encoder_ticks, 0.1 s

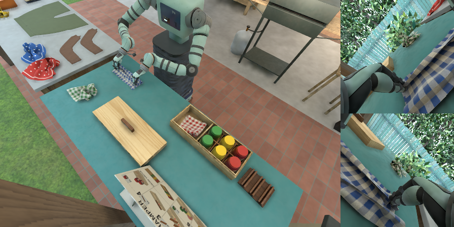R joints 42 39 -51 109 26 -87 94, 539 -125 805, 28 1 -96, 96 0 28, 0, tips 11 36 105, 21 40 105, 2 43 107. L joints 43 31 -51 105 24 -90 94, 543 86 804, 28 0 -96, -96 0 -28, 0, tips 14 -34 106, 22 -41 105, 4 -39 105. Torso joints 220. Base. Camera 1006 773 1646, -45 -33 -83, -68 73 7
2520,2488,1473,3291,2345,1063,3119,0,11,36,105,21,40,105,2,43,107,2542,2405,1464,3244,2327,1021,3121,0,14,-34,106,22,-41,105,4,-39,105,220,0,0,2048

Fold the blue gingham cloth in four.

2534,2487,1495,3310,2419,1005,3108,0,14,54,99,17,31,101,3,36,103,2557,2409,1485,3267,2404,968,3118,0,14,-53,99,17,-30,101,4,-35,103,220,0,0,2048
